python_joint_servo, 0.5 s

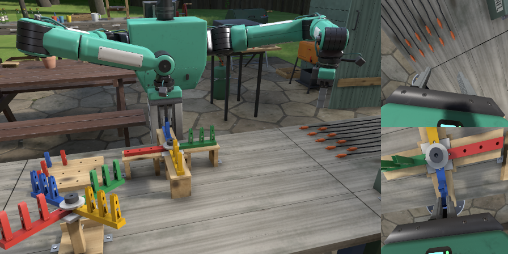R joints 108 30 -107 123 -81 75 90, 434 -73 131, 0 0 -100, -1 -100 0, 11. L joints 116 70 -111 101 -81 92 -99, 543 459 195, 0 0 -100, 78 -63 0, 68. Torso joints 571. Base. Camera 1353 -202 566, -87 21 -44, 24 97 -1
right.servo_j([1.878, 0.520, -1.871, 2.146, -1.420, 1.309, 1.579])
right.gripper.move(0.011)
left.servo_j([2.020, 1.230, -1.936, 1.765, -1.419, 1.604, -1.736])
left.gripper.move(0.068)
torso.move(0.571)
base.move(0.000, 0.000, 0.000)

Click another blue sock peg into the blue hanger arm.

right.servo_j([1.874, 0.519, -1.873, 2.147, -1.420, 1.308, 1.581])
right.gripper.move(0.000)
left.servo_j([2.021, 1.229, -1.935, 1.763, -1.417, 1.606, -1.737])
torso.move(0.570)
